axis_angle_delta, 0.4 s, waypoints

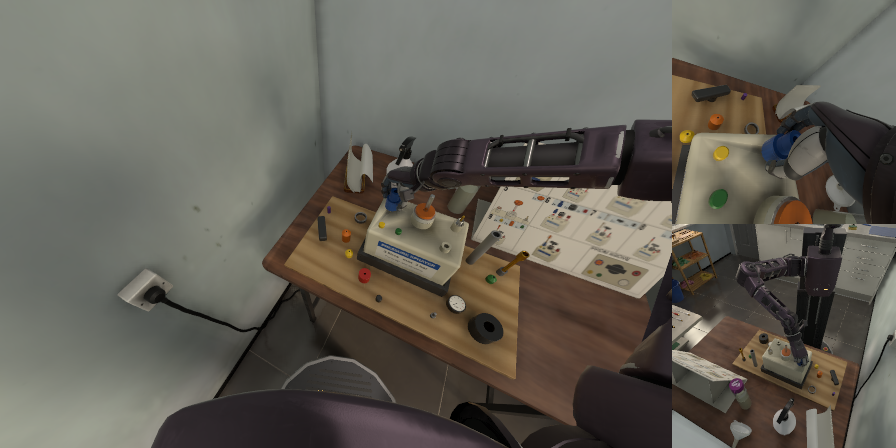R 527 -86 188, 0 0 -100, 84 54 0, 36, tips 13 15 104, 20 64 105, 6 64 106, -8 34 55, -18 33 49. Base. Camera 124 7 612, 59 8 -80, 12 -99 0

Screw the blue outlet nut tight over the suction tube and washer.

position: 0.2 0.0 0.1; rotation: 0.01 -0.02 1.00 24.4; gripper: 3.6; thumb: 0.0 0.0 0.0; index: 0.0 0.0 0.0; middle: 0.0 0.0 0.0; ring: 0.0 0.0 0.0; little: 0.0 0.0 0.1
base: 0.0 0.0 0.0
